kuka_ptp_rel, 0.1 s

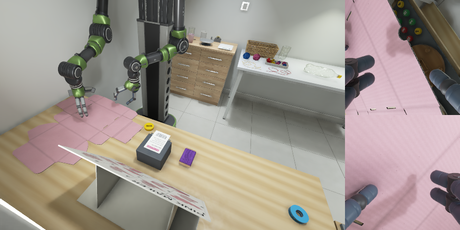R joints -14 20 60 -8 -93 -34, 581 -75 35, 29 32 -90, 60 68 43, 62, tips 0 -39 145, 12 41 146, -12 41 146. L joints -26 -14 100 -1 -88 -21, 394 38 44, 43 -44 -79, -54 57 -62, 66, tips 0 42 146, 12 -41 146, -12 -41 146. Torso joints 707. Base. Camera 1028 607 619, -72 -26 -64, -39 92 7

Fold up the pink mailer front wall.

R: GRIP(78.5)
R: SET_thumb({thumb_x 0.0, thumb_y -1.8, thumb_z -0.2})
L: GRIP(66.0)
